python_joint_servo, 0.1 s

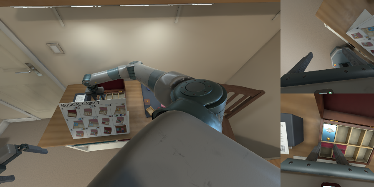R joints 64 27 -83 73 -111 78 -89, 678 -189 54, 0 0 -100, -70 -72 0, 52. L joints 115 -24 147 115 85 40 102, 529 288 190, 0 0 -100, 0 -100 0, 128. Torso joints 851. Base. Head -50 52. Camera 106 -59 769, 39 -47 -79, -77 -64 0
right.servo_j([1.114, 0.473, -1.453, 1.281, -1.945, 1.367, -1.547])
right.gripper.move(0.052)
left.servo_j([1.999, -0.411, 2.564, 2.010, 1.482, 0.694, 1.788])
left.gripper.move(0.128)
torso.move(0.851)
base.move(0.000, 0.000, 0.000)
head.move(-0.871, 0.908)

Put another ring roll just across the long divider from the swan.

right.servo_j([1.114, 0.472, -1.452, 1.277, -1.943, 1.366, -1.550])
right.gripper.move(0.062)
